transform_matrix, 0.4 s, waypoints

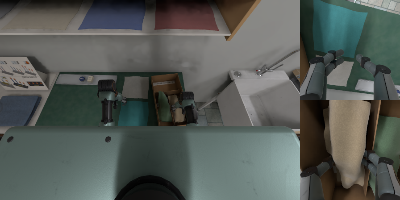R 390 -231 50, 1 0 -100, -16 99 0, 55, tips 0 -42 145, 12 30 147, -12 30 147. L 383 219 182, 0 0 -100, -15 99 0, 29, tips 0 24 145, 12 -23 146, -12 -23 147. Base. Head 0 66. Camera 111 1 854, 41 0 -91, 0 -100 0
right matrix: -0.987 -0.158 0.008 0.390 -0.158 0.987 -0.001 -0.231 -0.008 -0.002 -1.000 0.050; gripper: 0.055; thumb: 0.000 -0.042 0.145; index: 0.012 0.030 0.147; middle: -0.012 0.030 0.147
left matrix: -0.989 -0.148 -0.003 0.383 -0.148 0.989 0.000 0.219 0.003 0.001 -1.000 0.182; gripper: 0.029; thumb: 0.000 0.024 0.145; index: 0.012 -0.023 0.146; middle: -0.012 -0.023 0.147
base: 0.000 0.000 0.000
head: 0.000 1.149

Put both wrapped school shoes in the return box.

right matrix: -0.987 -0.159 0.002 0.390 -0.159 0.987 0.007 -0.233 -0.004 0.007 -1.000 0.046; gripper: 0.070; thumb: 0.000 -0.045 0.146; index: 0.012 0.044 0.147; middle: -0.012 0.044 0.147
left matrix: -0.989 -0.148 -0.003 0.383 -0.148 0.989 0.000 0.218 0.003 0.001 -1.000 0.182; gripper: 0.030; index: 0.012 -0.023 0.147; middle: -0.012 -0.024 0.146
